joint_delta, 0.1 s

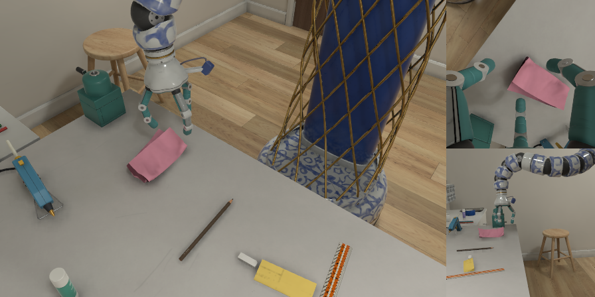R joints 26 6 -31 22 -53 -36 -34, 691 -125 81, -1 15 -99, 97 23 2, 84, tips 0 -50 147, 43 25 147, -43 25 147. Torso joints 687. Camera 1129 370 618, -56 -46 -69, -64 77 1

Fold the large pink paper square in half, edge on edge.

R508493501502510504525501t500500500i500500500m500500500
